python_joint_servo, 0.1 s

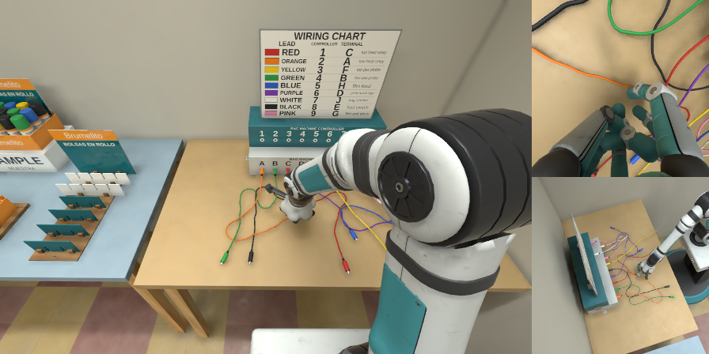R joints -15 12 129 -18 24 114, 515 85 880, 29 -6 -96, 9 -99 9, 27, tips 0 25 106, 27 -8 146, 17 23 147, 4 -10 125, 23 9 79. Torso joints 608. Base. Head 0 45. Camera 23 187 1557, 71 0 -71, 0 -100 0
arm.servo_j([-0.253, 0.212, 2.255, -0.320, 0.426, 1.998])
arm.gripper.move(0.027)
arm.move_thumb(0.000, 0.025, 0.106)
arm.move_index(0.027, -0.008, 0.146)
arm.move_middle(0.017, 0.023, 0.147)
arm.move_ring(0.004, -0.010, 0.125)
arm.move_little(0.023, 0.009, 0.079)
torso.move(0.608)
base.move(0.000, 0.000, 0.000)
head.move(0.001, 0.785)

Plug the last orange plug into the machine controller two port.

arm.servo_j([-0.261, 0.219, 2.243, -0.378, 0.447, 2.149])
arm.gripper.move(0.035)
arm.move_thumb(0.000, 0.028, 0.100)
arm.move_ring(0.011, -0.016, 0.114)
arm.move_little(0.020, 0.007, 0.092)
